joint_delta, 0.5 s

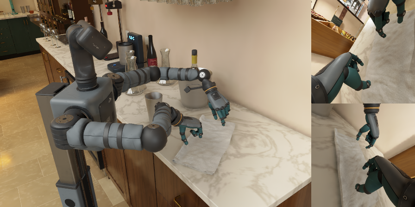R joints 90 2 -100 102 -140 67 -104, 417 160 66, 18 4 -98, 79 59 17, 36, tips 15 12 124, 15 81 125, 6 44 74, -10 40 66, -21 39 59. L joints 73 66 -70 79 108 -58 -59, 523 308 79, 22 5 -97, -50 87 -6, 36, tips 15 -12 124, 15 -81 125, 7 -43 74, -10 -40 66, -22 -39 59. Torso joints 780. Camera 510 -784 716, -23 86 -45, 97 23 -6

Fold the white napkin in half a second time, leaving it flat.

R502476498369632312203501t500500500i500500500m500500500r500500500l500500500 L538343509329521352304501t500500500i500500500m500500500r500500499l500500500
